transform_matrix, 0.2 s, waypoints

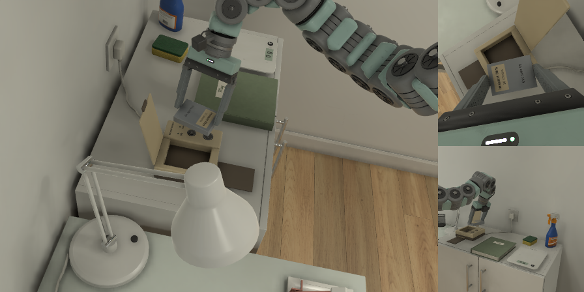R 620 45 126, -1 39 -92, 100 -3 -2, 91. Base. Camera 374 774 898, 16 -64 -75, -91 -40 15
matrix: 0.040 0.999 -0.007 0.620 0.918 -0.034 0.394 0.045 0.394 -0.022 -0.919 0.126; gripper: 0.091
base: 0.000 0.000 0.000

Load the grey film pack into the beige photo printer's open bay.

matrix: -0.114 0.991 -0.068 0.612 0.894 0.133 0.427 0.082 0.432 -0.012 -0.902 0.126; gripper: 0.085
